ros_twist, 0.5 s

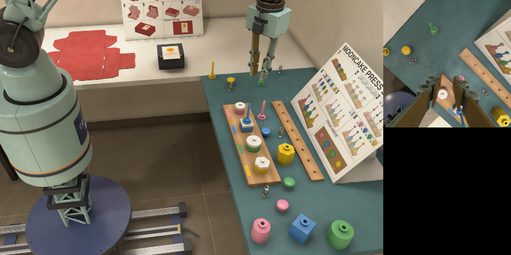R 804 45 966, -1 -1 -100, 60 -80 0, 31. Base. Camera 417 -946 1627, 10 73 -67, 99 -14 0

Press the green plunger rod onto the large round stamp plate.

twist: {linear: {x: 0.103, y: 0.204, z: -0.041}, angular: {x: 0.00, y: 0.00, z: 0.00}}
gripper: {position: 0.031}
cmd_vel: {linear: {x: 0.000, y: 0.000}, angular: {z: 0.000}}
